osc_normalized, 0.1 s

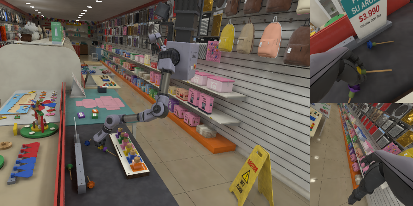R 541 -747 610, -6 -20 -98, 15 -97 19, 96, tips 15 -12 123, 26 105 124, 5 106 125, -16 106 122, -40 102 103. L 377 460 29, -2 -26 -96, -73 -65 19, 3, tips 14 -34 124, 22 -59 125, 5 -44 69, -11 -40 61, -27 -38 55. Base. Camera -407 1513 745, 35 -89 -28, -92 -39 8

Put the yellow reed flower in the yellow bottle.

[0.000, 0.000, 0.000, 0.000, 0.000, 0.000, -1.00, 0.000, 0.000, 0.000, 0.000, 0.000, 0.000, 0.000, 0.000, 0.000, 0.000, 0.000, 0.000, 0.000, 0.000, 0.000, -0.046, -0.008, 0.105, 0.073, -0.010, -0.038, 1.00, 0.000, 0.000, 0.000, 0.000, 0.000, 0.000, 0.000, 0.000, 0.000, 0.000, 0.000, 0.000, 0.000, 0.000, 0.000, 0.000, 0.000, 0.000]
